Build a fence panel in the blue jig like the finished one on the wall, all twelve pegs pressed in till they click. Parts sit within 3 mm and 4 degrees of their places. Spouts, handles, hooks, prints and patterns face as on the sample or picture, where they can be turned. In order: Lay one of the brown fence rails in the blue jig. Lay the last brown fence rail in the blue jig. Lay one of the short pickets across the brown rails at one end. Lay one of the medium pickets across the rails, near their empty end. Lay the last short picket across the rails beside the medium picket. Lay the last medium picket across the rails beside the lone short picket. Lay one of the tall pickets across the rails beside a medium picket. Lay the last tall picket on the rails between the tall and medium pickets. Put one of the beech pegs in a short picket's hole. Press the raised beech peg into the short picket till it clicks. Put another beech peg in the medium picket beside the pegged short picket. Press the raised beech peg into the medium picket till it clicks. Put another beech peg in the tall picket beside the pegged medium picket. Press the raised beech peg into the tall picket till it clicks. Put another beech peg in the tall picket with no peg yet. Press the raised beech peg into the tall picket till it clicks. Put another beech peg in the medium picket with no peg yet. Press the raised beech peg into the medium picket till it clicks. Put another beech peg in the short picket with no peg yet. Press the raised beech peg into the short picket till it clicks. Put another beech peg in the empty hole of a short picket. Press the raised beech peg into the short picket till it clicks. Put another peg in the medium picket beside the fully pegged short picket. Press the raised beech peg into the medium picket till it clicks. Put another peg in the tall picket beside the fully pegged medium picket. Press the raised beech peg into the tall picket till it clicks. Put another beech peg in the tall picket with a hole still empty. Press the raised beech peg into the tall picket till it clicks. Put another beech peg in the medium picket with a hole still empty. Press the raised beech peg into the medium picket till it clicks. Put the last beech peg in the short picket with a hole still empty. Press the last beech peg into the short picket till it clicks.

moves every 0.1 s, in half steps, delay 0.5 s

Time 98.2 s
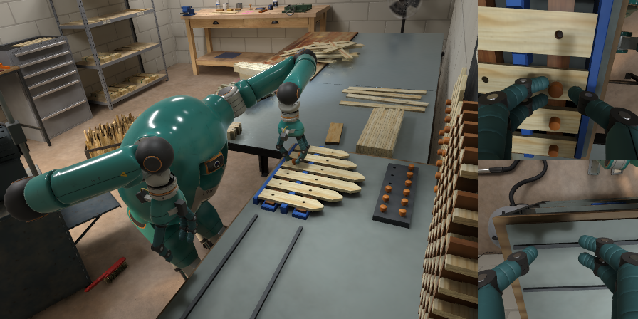C531 R453637398500600500546500589048t500467645i512532647m488532646e381600400 L535654514504600498412504547023t500520645i512481646m488481646e556592586

L500536500e503508497
L501544502e504512499
L502538499e504512500
L502530499
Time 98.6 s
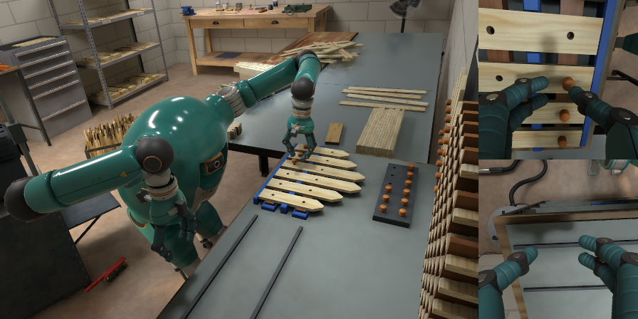C531 R453637398500600500546500589048t500467645i512532647m488532646e381600400 L539651512493600504412492547023t500521646i512481646m488481646e557593583

hold
Lt500501503
hold
L502516499t500502503
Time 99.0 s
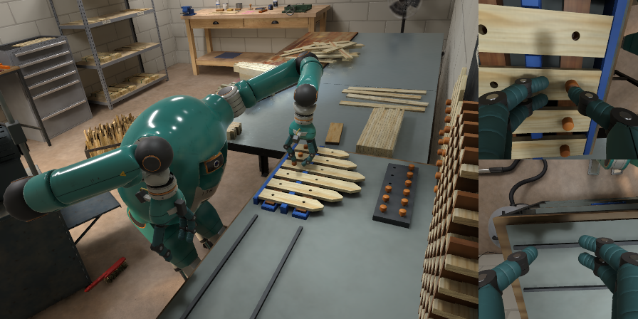C531 R452637398501600500546500589048t500467645i512532647m488532646e381600400 L540656511492600505412491547022t500520644i512481646m488481646e558595582

L506504498t500502503
L517488489t500502503
L532472477t500501502
L553470460496500495500t500499500
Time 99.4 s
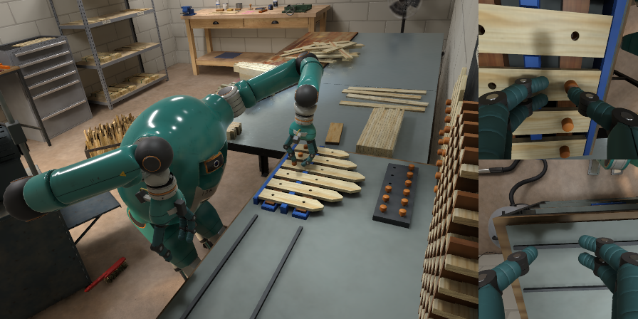C531 R452637398500600500546500589048t500467645i512532647m488532646e381600400 L539656511491599505412489547022t500520644i512481646m488481646e558595582

L573480446495500493500t500499498e504494460
L582492440497500493500
L583496438496500491500
L581500439495500491500
